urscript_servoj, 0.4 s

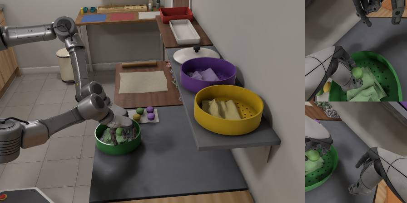R joints 74 54 -87 103 47 -51 68, 724 -161 133, 0 0 -100, 97 26 0, 37, tips 13 14 134, 16 87 135, 7 47 80, -11 43 71. L joints 94 28 -120 94 41 -43 109, 699 -17 67, 0 0 -100, -98 19 0, 19, tips 14 -25 134, 17 -73 135, 7 -48 73, -11 -44 65. Torso joints 735. Base. Camera 778 -1116 919, 6 84 -54, 100 -9 -3
servoj([1.2852, 0.9511, -1.5106, 1.8001, 0.8119, -0.8904, 1.1871]) # right
rq_move(165) # right
set_thumb([0.013, 0.014, 0.134]) # right
set_index([0.016, 0.087, 0.135]) # right
set_middle([0.007, 0.047, 0.080]) # right
set_ring([-0.011, 0.043, 0.071]) # right
servoj([1.6460, 0.4923, -2.0871, 1.6440, 0.7201, -0.7573, 1.9108]) # left
rq_move(209) # left
set_thumb([0.014, -0.025, 0.134]) # left
set_index([0.017, -0.073, 0.135]) # left
set_middle([0.007, -0.048, 0.073]) # left
set_ring([-0.011, -0.044, 0.065]) # left
set_torso([0.735])
set_base([0.000, 0.000, 0.0000])

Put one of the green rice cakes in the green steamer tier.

servoj([1.2782, 0.9474, -1.5121, 1.7955, 0.8035, -0.8863, 1.1897]) # right
set_index([0.016, 0.088, 0.135]) # right
set_ring([-0.011, 0.043, 0.070]) # right
servoj([1.5869, 0.4554, -2.1015, 1.5840, 0.6663, -0.7392, 1.9316]) # left
rq_move(245) # left
set_thumb([0.013, -0.029, 0.133]) # left
set_index([0.017, -0.069, 0.134]) # left
set_torso([0.739])
set_base([0.000, 0.000, -0.0001])
